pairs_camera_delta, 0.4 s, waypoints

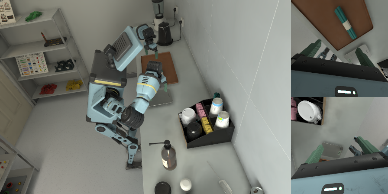R 80 -19 1244, 14 71 69, -82 48 -33, 109. L 53 -358 1685, 16 71 69, 68 42 -59, 110. Base. Camera 1165, -15 -71 -69

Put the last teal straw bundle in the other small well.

R: position x=+3 y=-4 z=+9 rotation rx=+0.7 ry=-1.9 rz=-1.8 | L: position x=-1 y=-4 z=+3 | base forward=+0 left=+0 turn_left=+0.0
